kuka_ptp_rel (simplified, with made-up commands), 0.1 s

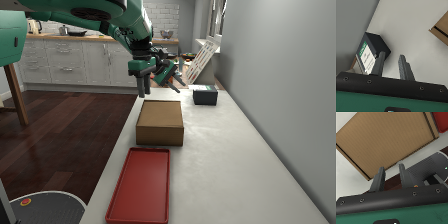R joints 91 10 -103 93 -94 77 -65, 550 50 141, 6 -2 -100, -52 -85 -1, 30. L joints 76 44 -100 101 24 -59 11, 713 221 108, 75 3 -66, -62 -30 -72, 30. Torso joints 677. Base. Camera 546 -657 383, 12 90 -41, 99 -11 4

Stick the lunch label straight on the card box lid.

R: PTP_REL {A1 -0.07, A2 0.06, A3 0.27, A4 -1.48, A5 0.48, A6 0.27, A7 2.59}
L: PTP_REL {A1 -1.67, A2 1.51, A3 -0.04, A4 -0.14, A5 -6.61, A6 2.12, A7 1.32}
